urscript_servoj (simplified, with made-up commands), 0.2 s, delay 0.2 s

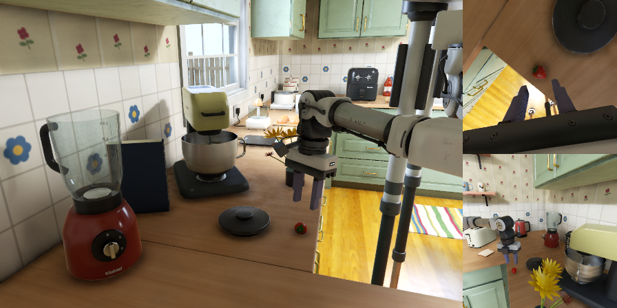R joints -19 84 90 134 98 94 -103, 481 -266 83, 6 -3 -100, -22 -98 2, 41. Torso joints 634. Camera 1101 37 419, -72 -62 -31, -64 76 -2
servoj([-0.3259, 1.4699, 1.5714, 2.3436, 1.7114, 1.6348, -1.7926])
rq_move(160)
set_torso([0.634])

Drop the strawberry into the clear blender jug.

servoj([-0.3272, 1.4645, 1.5840, 2.3425, 1.7236, 1.6292, -1.7990])
